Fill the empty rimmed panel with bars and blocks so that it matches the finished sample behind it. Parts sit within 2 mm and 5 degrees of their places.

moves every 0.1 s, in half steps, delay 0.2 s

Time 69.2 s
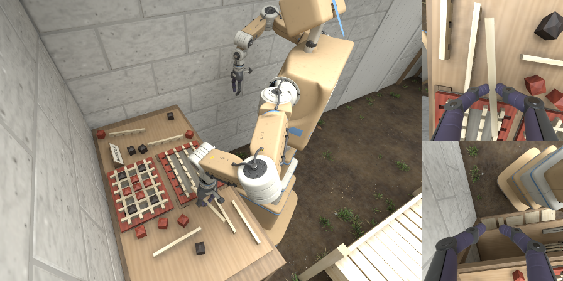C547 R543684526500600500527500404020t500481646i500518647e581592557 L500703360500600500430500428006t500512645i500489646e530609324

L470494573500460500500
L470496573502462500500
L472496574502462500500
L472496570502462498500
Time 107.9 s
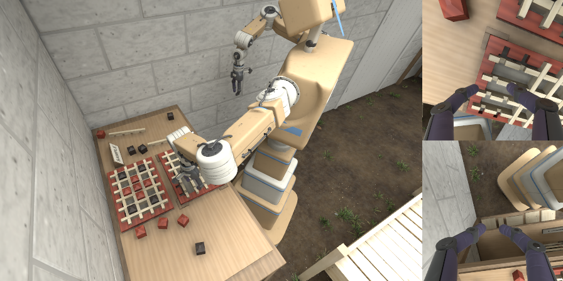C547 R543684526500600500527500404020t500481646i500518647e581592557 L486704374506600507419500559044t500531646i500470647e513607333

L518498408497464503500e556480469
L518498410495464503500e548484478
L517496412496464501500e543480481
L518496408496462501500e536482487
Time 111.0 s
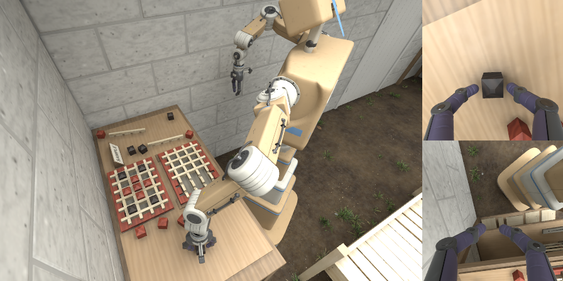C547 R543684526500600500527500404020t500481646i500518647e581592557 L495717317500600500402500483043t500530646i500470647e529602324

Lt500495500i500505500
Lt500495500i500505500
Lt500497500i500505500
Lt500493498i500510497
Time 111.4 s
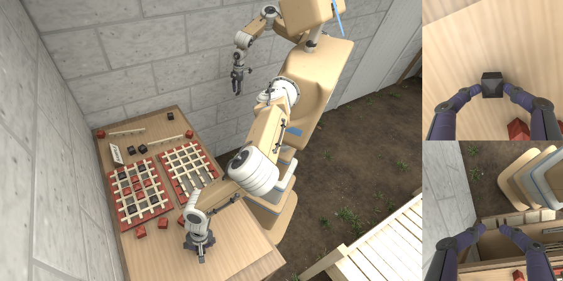C547 R543684526500600500527500404020t500481646i500518647e581592557 L495717317500600500402500483031t500524647i500476647e529602324

Lt500486495i500521492
L503494503t500480491i500529487
L501474504t500480492
L500452510t500480492i500529488e526486491
L494436529500498500500
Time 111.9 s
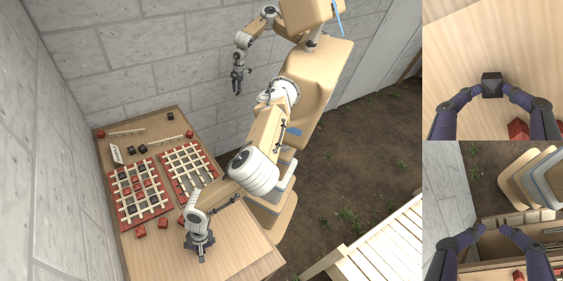C547 R543684525500600500527500404020t500481646i500518647e581592557 L494715318500600500402500482028t500522646i500477646e530601324

L485432552500496500500
L477442577500494500500
L472460592500492498500
L465480603500492498500
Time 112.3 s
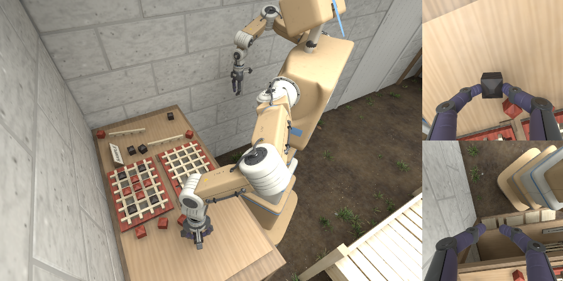C547 R543684526500600500527500404020t500481646i500518647e581592557 L491702328499600500402499480028t500522646i500477646e534598323

L464492607500492500500
L466498607500492500500
L467498605500492500500
L466498607502492500500
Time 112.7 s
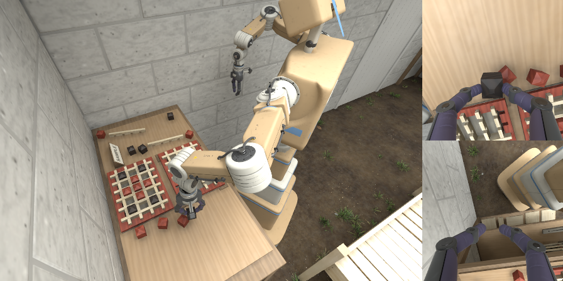C547 R543684526500600500527500404020t500481646i500518647e581592557 L483700350500600500404500474028t500522646i500477646e523602327

L467496605502492500500
L465496605500492500500
L464498607500490500500
L466498607500490500500e426526578
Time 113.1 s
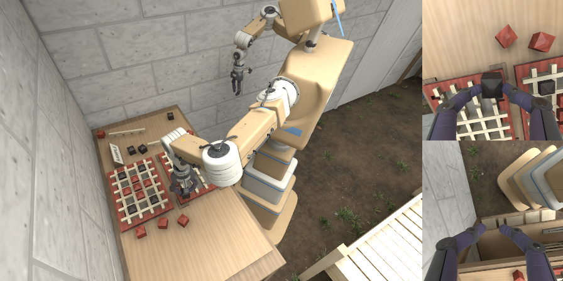C547 R543684526500600500527500404020t500481646i500518647e581592557 L476700373500600500405500468028t500522646i500477646e508609337

L466496607500492500500e433514582
L466496607500492500500e435506592
L467498603500492502500e442494596
L465498605502492502500e447484603
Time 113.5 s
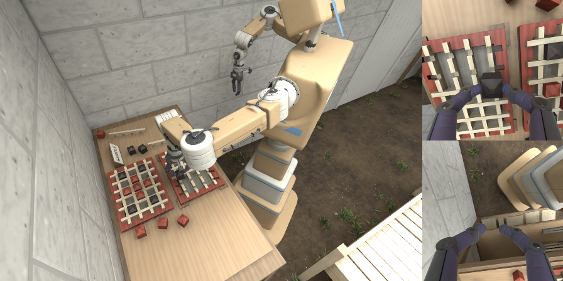C547 R543684526500600500527500404020t500481646i500518647e581592557 L468700396501600500408501462028t500522646i500477646e494613354

L465498603502492500500e456480607
L469506596500492502500e466490607
L473516586500494502500e478502602
L482526564502496502500e487518577
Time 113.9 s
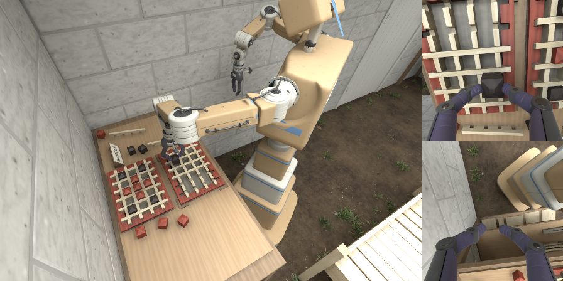C547 R543684526500600500527500404020t500481646i500518647e581592557 L460701418501600500410500456028t500522646i500477646e484610377

L489530541502496502500
L496520518
L501504504
hold
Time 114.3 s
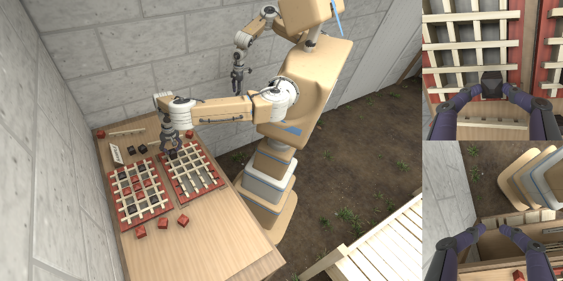C547 R543684526500600500527500404020t500481646i500518647e581592557 L457707428500600500411500453028t500522646i500477646e483613388

hold
hold
L504500499
L502506498502500498500
L502508498
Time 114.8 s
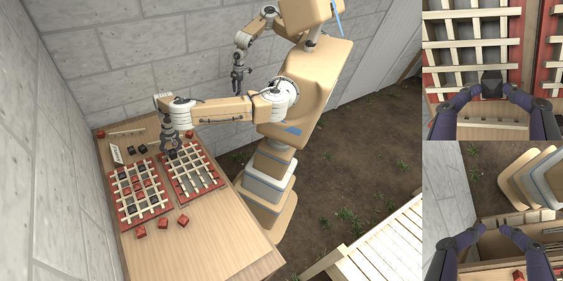C547 R543684526500600500527500404020t500481646i500518647e581592557 L457707429500600500411500454028t500522646i500477646e483613388

L504508499
L504506499
L504506501
L504508501
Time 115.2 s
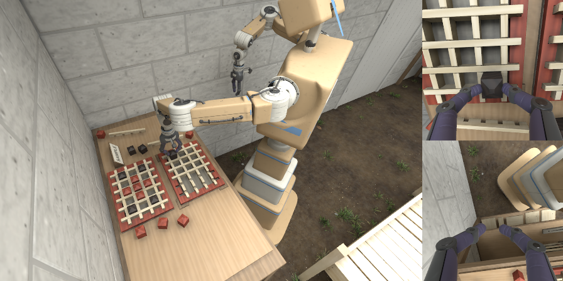C547 R543684526500600500527500404020t500481646i500518647e581592557 L457710428501600501411501454028t500522646i500477646e483615388

L504508499
L504508499
L504508501
L504508501
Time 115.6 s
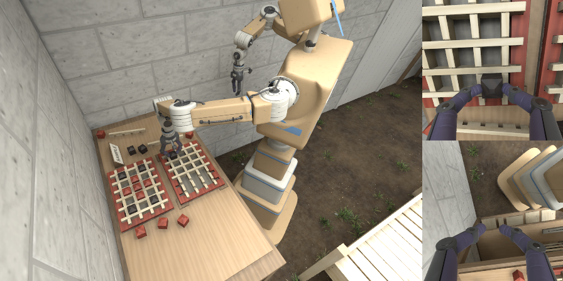C547 R543684526500600500527500404020t500481646i500518647e581592557 L457712428501600501411501454028t500522646i500477646e484616388

L502506500
L502506500
hold
hold
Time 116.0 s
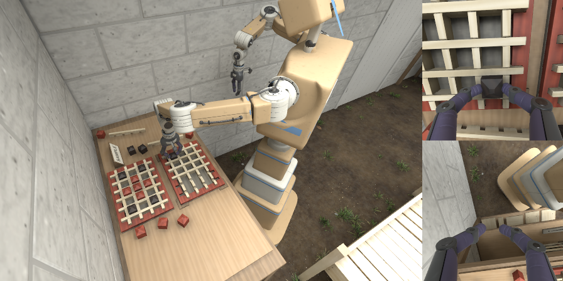C547 R543684526500600500527500404020t500481646i500518647e581592557 L457715428501600501411501453028t500522646i500477646e484618389

Lt500485495i500523492
L504498499t500495499i500508498
Lt500501500i500499500
Lt500503500i500497500
Lt500505500i500496500
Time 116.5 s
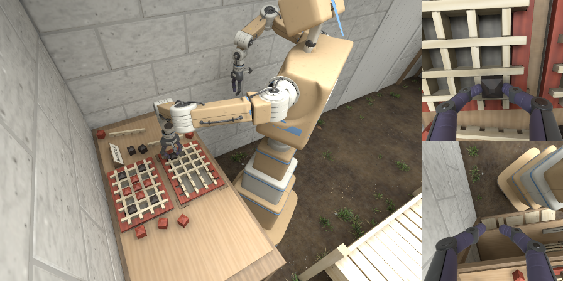C547 R543684526500600500527500404020t500481646i500518647e581592557 L457715428500600501411501454029t500523646i500476647e484618389

Lt500508500i500494500
Lt500508500i500493500
Lt500507500i500493500
Lt500502500
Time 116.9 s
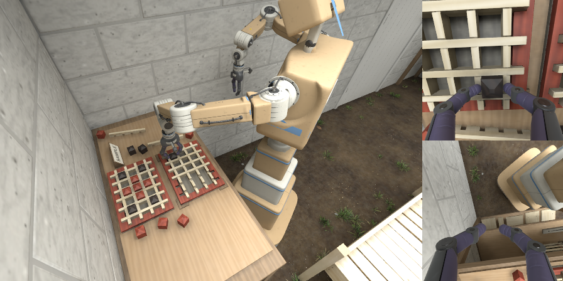C547 R543684526500600500527500404020t500481646i500518647e581592557 L457715428500600501411501454039t500529646i500473646e484618389

Lt500499500i500495500
L504492501i500496501
L504474501i500500501
L506454493500498500500i500503500
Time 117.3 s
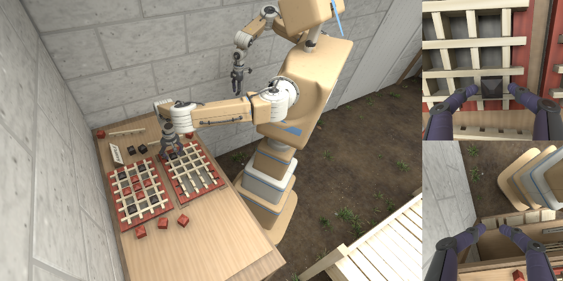C547 R543684526500600500527500404020t500481646i500518647e581592557 L457715428501600501411501454048t500532646i500467646e484618389

L512450464500492500500
L519460431498488500500
L526474408500484500500
L529486394500482500500
